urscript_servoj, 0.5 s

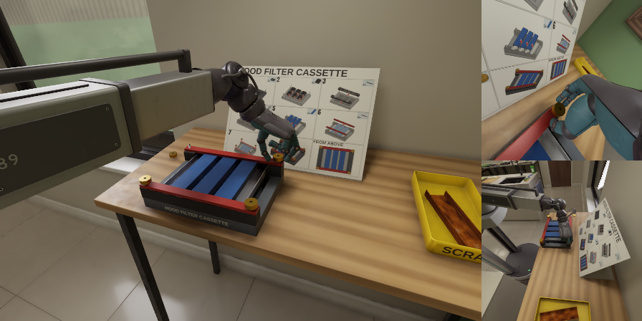R joints 27 86 158 -34 -69 67, 637 -397 85, 0 0 -100, 6 -100 0, 34, tips 15 22 122, 24 71 123, 6 71 123, -8 29 68, -17 31 60. Torso joints 710. Base. Camera 35 -387 425, 86 13 -50, 11 -99 -6
servoj([0.4686, 1.5014, 0.158, -0.5913, -1.2100, 1.1763])
rq_move(163)
set_thumb([0.015, 0.022, 0.122])
set_index([0.024, 0.071, 0.123])
set_middle([0.006, 0.071, 0.123])
set_ring([-0.008, 0.029, 0.068])
set_little([-0.017, 0.031, 0.060])
set_torso([0.710])
set_base([0.000, 0.000, 0.0000])

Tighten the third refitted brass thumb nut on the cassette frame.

servoj([0.6526, 1.4966, 0.126, 0.1843, -0.8696, -0.3134])
rq_move(164)
set_thumb([0.015, 0.023, 0.122])
set_ring([-0.009, 0.031, 0.075])
set_little([-0.017, 0.032, 0.067])
set_base([0.000, 0.000, 0.0003])
